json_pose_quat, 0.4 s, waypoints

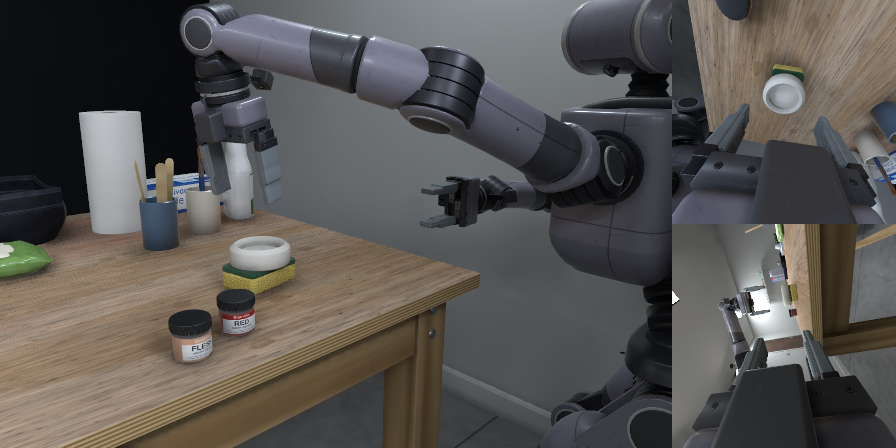R 333 234 58, 5 100 0, 0 0 -100, 52. L 345 638 145, 3 -21 -98, 99 16 -1, 94. Camera -282 1052 286, 71 -66 -25, -68 -73 0
{"right": {"position": [0.333, 0.234, 0.058], "rotation": [0.706, -0.708, 0.016, -0.019], "gripper": 0.052}, "left": {"position": [0.345, 0.638, 0.145], "rotation": [0.077, 0.646, 0.756, -0.071], "gripper": 0.094}}

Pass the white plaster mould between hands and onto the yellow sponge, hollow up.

{"done": true}
